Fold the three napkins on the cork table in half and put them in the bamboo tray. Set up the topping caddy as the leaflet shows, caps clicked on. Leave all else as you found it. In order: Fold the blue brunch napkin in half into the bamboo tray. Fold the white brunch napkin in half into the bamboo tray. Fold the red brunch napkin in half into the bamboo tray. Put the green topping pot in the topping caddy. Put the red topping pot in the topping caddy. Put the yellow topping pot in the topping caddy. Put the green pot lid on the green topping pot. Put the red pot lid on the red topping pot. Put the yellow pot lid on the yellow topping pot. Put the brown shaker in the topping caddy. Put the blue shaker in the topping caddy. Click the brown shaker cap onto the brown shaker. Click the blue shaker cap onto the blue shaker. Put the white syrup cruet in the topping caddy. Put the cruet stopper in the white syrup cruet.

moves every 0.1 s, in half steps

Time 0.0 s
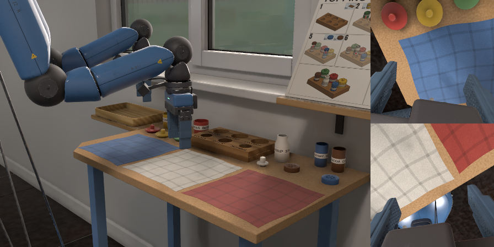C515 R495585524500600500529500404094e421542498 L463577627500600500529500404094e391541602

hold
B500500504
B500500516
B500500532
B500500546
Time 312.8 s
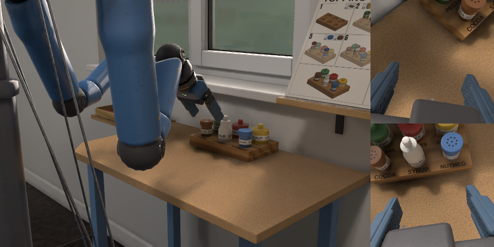C515 R516578566544579543569501427090e475572473 L480586632560579488480500402088e413566570

hold
hold
hold
hold
hold
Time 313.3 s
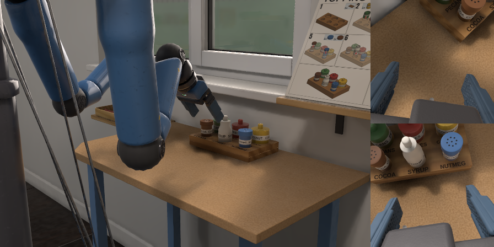C515 R516578566544579543569501427090e475572473 L480586632560579488480500402088e413566570

hold
hold
hold
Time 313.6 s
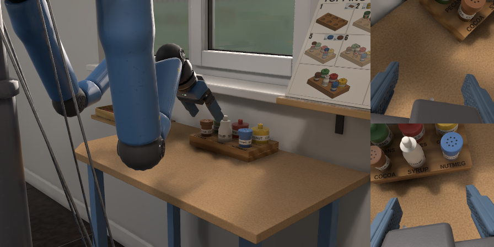C515 R516578566544579543569501427090e475572473 L480586632560579488480500402088e413566570

hold
L500500500
done
